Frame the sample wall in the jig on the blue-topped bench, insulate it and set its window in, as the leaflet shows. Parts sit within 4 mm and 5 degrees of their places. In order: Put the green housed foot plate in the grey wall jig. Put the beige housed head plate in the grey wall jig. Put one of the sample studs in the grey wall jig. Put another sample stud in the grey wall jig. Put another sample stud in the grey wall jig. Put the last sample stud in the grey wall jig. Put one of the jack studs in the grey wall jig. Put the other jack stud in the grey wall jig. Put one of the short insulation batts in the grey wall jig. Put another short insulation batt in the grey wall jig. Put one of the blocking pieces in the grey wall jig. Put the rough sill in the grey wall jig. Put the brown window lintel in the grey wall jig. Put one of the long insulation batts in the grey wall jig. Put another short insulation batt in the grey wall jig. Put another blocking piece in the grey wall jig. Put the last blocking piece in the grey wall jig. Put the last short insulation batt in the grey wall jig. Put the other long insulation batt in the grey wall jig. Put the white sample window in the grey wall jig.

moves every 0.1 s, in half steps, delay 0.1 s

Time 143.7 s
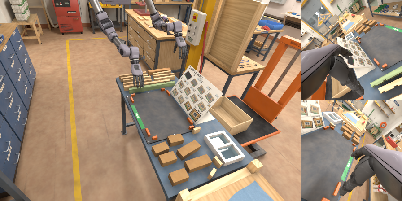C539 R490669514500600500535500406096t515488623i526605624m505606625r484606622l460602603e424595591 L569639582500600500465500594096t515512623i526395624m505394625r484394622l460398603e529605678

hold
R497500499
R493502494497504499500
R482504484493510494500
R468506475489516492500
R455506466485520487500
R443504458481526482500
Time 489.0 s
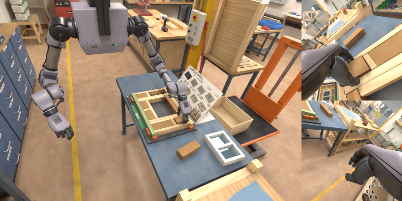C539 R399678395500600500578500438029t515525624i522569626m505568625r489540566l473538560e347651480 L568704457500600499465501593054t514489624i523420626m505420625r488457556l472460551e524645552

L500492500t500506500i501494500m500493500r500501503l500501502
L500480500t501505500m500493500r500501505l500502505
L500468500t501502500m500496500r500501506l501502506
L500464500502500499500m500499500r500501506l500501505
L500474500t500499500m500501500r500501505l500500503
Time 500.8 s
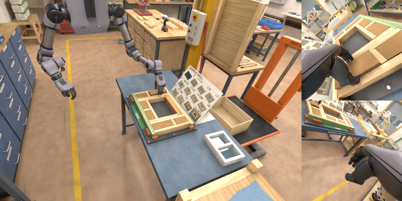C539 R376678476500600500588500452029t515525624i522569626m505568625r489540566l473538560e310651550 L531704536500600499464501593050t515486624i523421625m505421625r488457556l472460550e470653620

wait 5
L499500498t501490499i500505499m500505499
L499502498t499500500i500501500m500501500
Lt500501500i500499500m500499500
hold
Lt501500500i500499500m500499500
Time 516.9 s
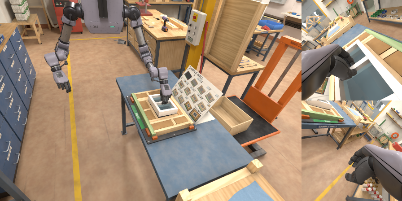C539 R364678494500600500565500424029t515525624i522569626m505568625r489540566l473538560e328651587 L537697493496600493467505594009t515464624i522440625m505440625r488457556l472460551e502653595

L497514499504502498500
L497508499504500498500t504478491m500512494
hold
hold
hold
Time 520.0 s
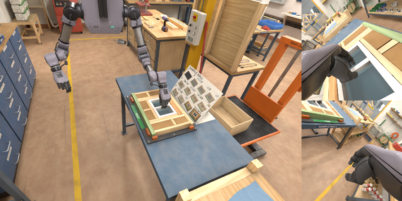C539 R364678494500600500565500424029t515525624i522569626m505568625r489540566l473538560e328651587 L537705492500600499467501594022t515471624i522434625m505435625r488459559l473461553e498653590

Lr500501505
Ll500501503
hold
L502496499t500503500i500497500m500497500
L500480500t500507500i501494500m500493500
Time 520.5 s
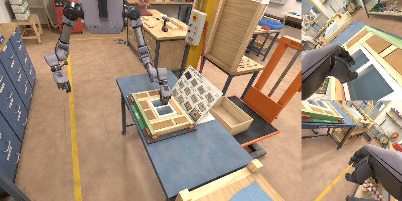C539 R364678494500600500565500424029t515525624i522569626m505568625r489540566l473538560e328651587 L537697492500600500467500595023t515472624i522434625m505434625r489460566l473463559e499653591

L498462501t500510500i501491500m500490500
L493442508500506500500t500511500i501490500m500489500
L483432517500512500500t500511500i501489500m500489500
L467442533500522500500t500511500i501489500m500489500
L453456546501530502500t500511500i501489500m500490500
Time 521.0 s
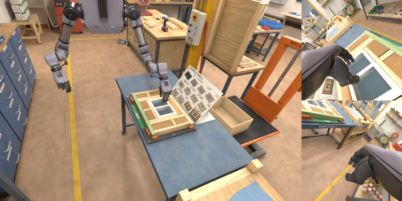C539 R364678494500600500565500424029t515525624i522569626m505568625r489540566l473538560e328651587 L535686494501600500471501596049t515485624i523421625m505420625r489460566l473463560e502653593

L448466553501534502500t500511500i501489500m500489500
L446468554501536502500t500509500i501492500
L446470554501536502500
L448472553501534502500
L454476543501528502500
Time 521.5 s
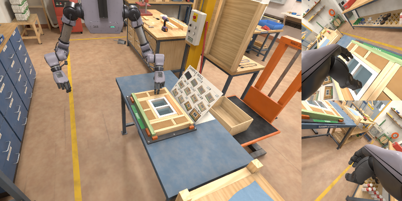C539 R364678494500600500565500424029t515525624i522569626m505568625r489540566l473538560e328651587 L522676507501600499501501600079t515500624i525406625m505406625r489460566l473463560e506652607

L466482531501522502500
L482490517501514502500
hold
hold
hold
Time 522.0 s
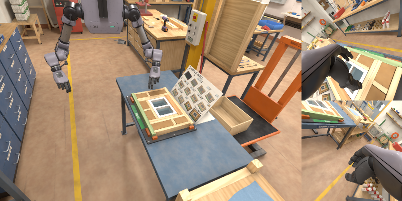C539 R364678495500600500565500424029t515525624i522569626m505568625r489540566l473538560e328651587 L514672514500600500517500598080t515501624i525406625m505406625r489460566l473463560e510650614

hold
hold
hold
hold
hold
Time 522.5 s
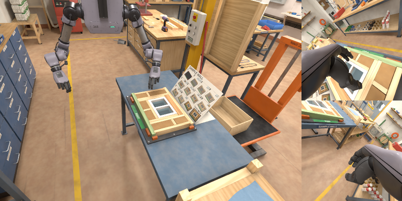C539 R364678494500600500565500424029t515525624i522569626m505568625r489540566l473538560e328651587 L514672514500600500517500598080t515501624i525406625m505406625r489460566l473463560e510650613

hold
hold
hold
hold
hold
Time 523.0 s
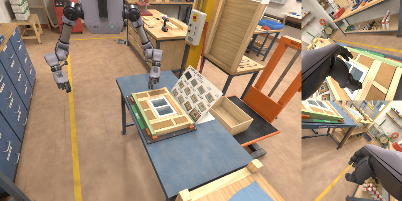C539 R364678495500600500565500424029t515525624i522569626m505568625r489540566l473538560e328651587 L514672514500600500517500598080t515501624i525406625m505406625r489460566l473463560e510650613

done
